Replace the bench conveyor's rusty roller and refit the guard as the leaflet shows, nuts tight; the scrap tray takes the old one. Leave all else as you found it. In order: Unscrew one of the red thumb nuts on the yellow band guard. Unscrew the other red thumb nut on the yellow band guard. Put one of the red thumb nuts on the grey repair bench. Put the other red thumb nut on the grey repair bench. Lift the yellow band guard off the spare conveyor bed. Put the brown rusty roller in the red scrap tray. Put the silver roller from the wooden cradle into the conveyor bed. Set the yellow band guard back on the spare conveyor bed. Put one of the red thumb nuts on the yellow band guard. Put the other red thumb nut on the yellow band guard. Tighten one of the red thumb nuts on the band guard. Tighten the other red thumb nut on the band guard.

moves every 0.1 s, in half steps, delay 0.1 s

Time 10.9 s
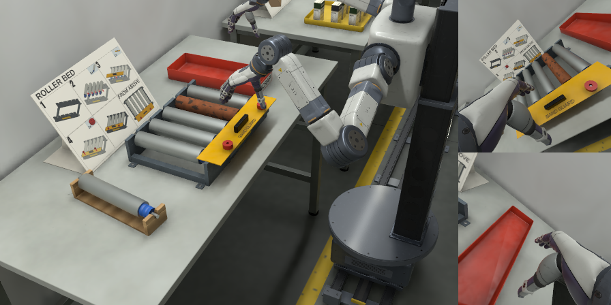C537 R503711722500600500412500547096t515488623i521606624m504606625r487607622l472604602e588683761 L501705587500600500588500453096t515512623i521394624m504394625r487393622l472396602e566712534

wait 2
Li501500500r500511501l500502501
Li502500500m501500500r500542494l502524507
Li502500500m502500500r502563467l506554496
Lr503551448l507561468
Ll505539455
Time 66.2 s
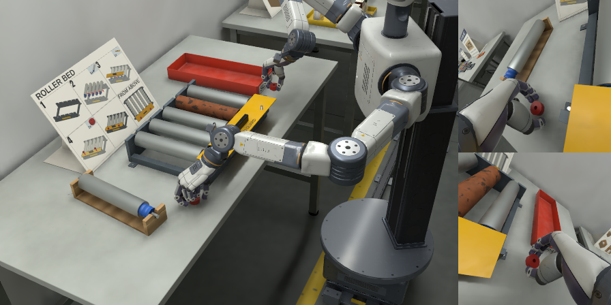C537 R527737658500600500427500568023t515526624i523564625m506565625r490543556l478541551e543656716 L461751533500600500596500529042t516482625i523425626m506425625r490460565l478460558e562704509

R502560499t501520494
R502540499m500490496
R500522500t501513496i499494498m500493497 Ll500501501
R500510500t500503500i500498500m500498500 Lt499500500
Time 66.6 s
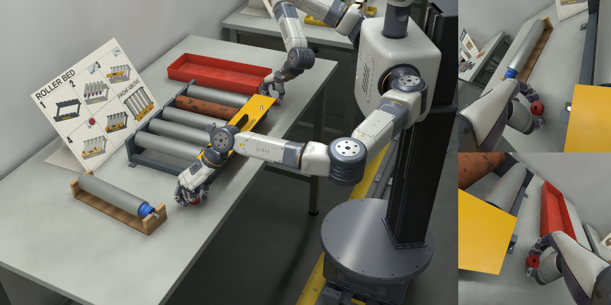C537 R527751658500600500427500568023t515526624i523564625m507565625r490543556l478541551e537664713 L461751532500600500596500529042t516482625i523425626m506425625r490460566l479460559e562704509

R500504500t500498500i500502500m500501500
R500502500t500497500i500504500m500504500
R500500500t500495500i499507500m500507500r500500501l500500501
R500496500t500492500i500510500m500510500r500499502l500499503
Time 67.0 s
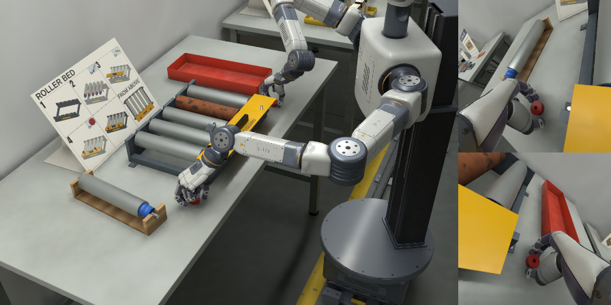C537 R527752658500600500427500568030t515523624i524567625m506568625r490543556l478541551e537665713 L461751532500600500596500529042t515482625i523425626m506425625r490460566l479461560e562704509

Rt500495500i500507500m500507500r500498506
Rt500498500m500503500r500499504l501498506
Rl500500504
Rt500501500r500500502l500500503
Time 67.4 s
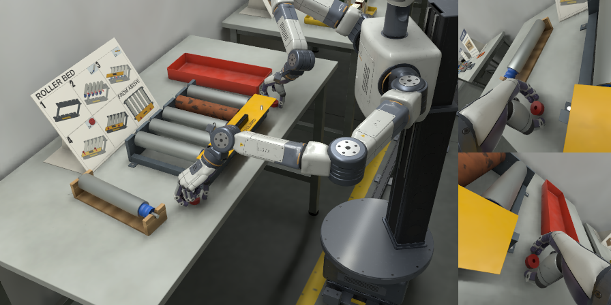C537 R527751658500600500427500568043t515517624i524575625m506576625r490541561l479540556e537664713 L461751532500600500596500529042t515482625i523425626m506425625r490460566l479461560e562704509

Rr500500502l500500502
hold
Rr500500502
R501498497r500500502l501500501 L499498498
hold
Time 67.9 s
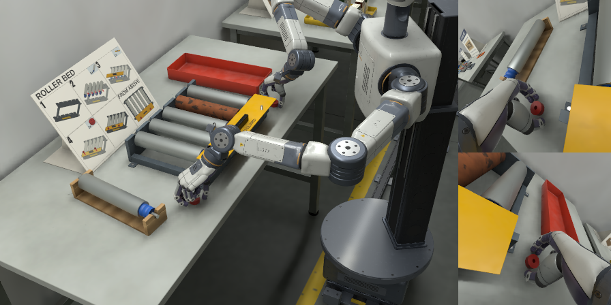C537 R527751658500600500427500568042t515518624i524575625m506575625r490541564l478540559e537664713 L461751532500600500596500529042t515482625i523425626m506425625r490460566l479461560e562704509

Rr500499501l501499501
Rr500499501
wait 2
R500484500 L502486499
R500460500 L502466499
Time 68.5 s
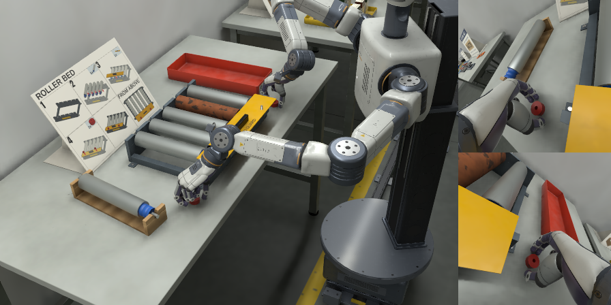C537 R527751658500600500427500568042t515518624i524575625m506575625r490540566l479539560e537664712 L461751532501600500596500529042t515482625i523425626m506425625r490460566l479461560e562704509

R500432500 L500444500
R500410500t500502500i500498500m500498500e539450524 L500432500
R493400488t500505500i500495500m500495500e538448513 L502426499e497466502
R485404470498498501500e528454496 L505428497t500502500i500498500m500498501e498466501
